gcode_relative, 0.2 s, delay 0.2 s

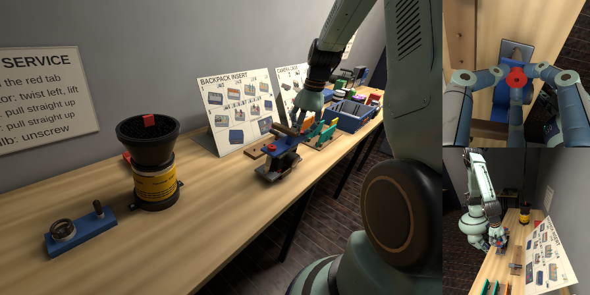R 304 -373 958, 1 0 -100, -96 29 -1, 20, tips 0 -17 146, 16 9 145, -16 9 145. Base. Camera 35 284 1278, 59 -60 -53, -68 -73 7

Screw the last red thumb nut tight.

G91 G1 X0.0 Y0.0 Z0.0 A0.1 B0.2 C-2.7 S5.6
